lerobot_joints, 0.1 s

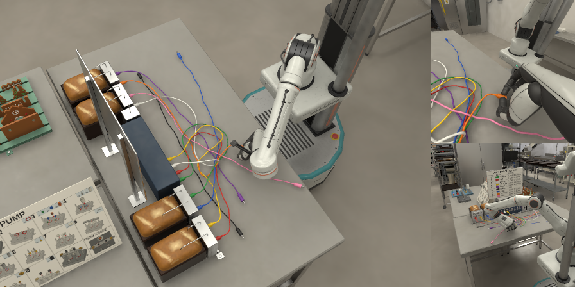R joints -40 41 71 -69 142 145, 510 245 19, 21 -38 -90, -88 -47 0, 0, tips 24 53 154, 26 79 157, 9 64 89, -14 61 79, -31 59 72. Torso joints 351. Base. Camera 1111 931 1583, -29 -42 -86, -86 51 4
{"j1.pos": -40.0, "j2.pos": 41.0, "j3.pos": 70.8, "j4.pos": -69.3, "j5.pos": 142.5, "j6.pos": 144.9, "grip.pos": 0, "thumb_x.pos": 23.9, "thumb_y.pos": 52.6, "thumb_z.pos": 154.2, "index_x.pos": 25.9, "index_y.pos": 79.4, "index_z.pos": 156.5, "middle_x.pos": 9.3, "middle_y.pos": 64.0, "middle_z.pos": 89.4, "ring_x.pos": -14.1, "ring_y.pos": 60.8, "ring_z.pos": 79.4, "little_x.pos": -31.0, "little_y.pos": 59.3, "little_z.pos": 72.1, "t1.pos": 350.6, "forward.pos": 0.0, "left.pos": 0.0, "turn_left.pos": 0.0}

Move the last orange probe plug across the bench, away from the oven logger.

{"j1.pos": -38.5, "j2.pos": 42.3, "j3.pos": 69.1, "j4.pos": -66.7, "j5.pos": 146.1, "j6.pos": 149.3, "grip.pos": 0, "thumb_x.pos": 25.6, "thumb_y.pos": 62.6, "thumb_z.pos": 149.6, "index_x.pos": 27.6, "index_y.pos": 69.3, "index_z.pos": 151.2, "middle_x.pos": 9.3, "middle_y.pos": 64.1, "middle_z.pos": 89.4, "ring_x.pos": -14.3, "ring_y.pos": 61.2, "ring_z.pos": 79.0, "little_x.pos": -30.4, "little_y.pos": 59.3, "little_z.pos": 72.1, "t1.pos": 350.5, "forward.pos": -0.1, "left.pos": 0.0, "turn_left.pos": 0.0}
